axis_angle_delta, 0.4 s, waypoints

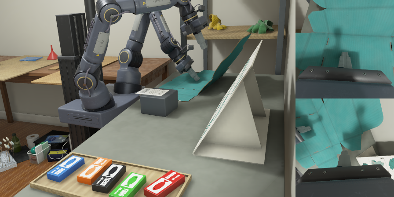R 547 13 1018, 38 14 -92, 88 -35 31, 0. L 455 194 818, 61 14 -78, 0 -98 -17, 0. Base. Camera 943 -1290 1237, -44 84 -31, 89 45 -6

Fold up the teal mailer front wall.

right position: -10.3 3.2 -4.7; rotation: -0.32 0.76 0.56 9.3
left position: 0.2 0.0 -1.4; rotation: 0.01 1.00 0.07 16.7; gripper: 0.0
base: 0.0 0.0 0.0
